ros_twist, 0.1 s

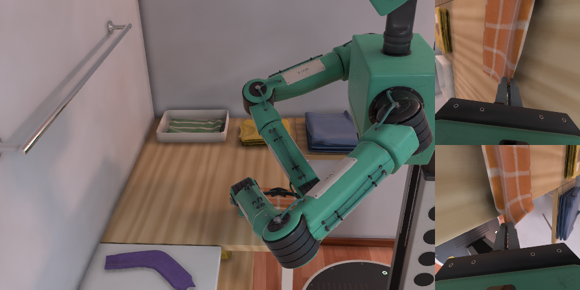R 274 44 824, 0 -67 -74, 0 -74 67, 3. L 470 42 824, 0 -67 -74, 1 74 -67, 4. Base. Camera 390 1287 1807, 12 -85 -51, -99 -10 -6

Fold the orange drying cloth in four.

right_twist: {linear: {x: -0.003, y: 0.056, z: -0.050}, angular: {x: -0.11, y: -0.01, z: 0.00}}
right_gripper: {position: 0.001}
left_twist: {linear: {x: 0.002, y: 0.055, z: -0.048}, angular: {x: -0.11, y: 0.03, z: -0.01}}
left_gripper: {position: 0.001}
cmd_vel: {linear: {x: 0.000, y: 0.000}, angular: {z: 0.00}}
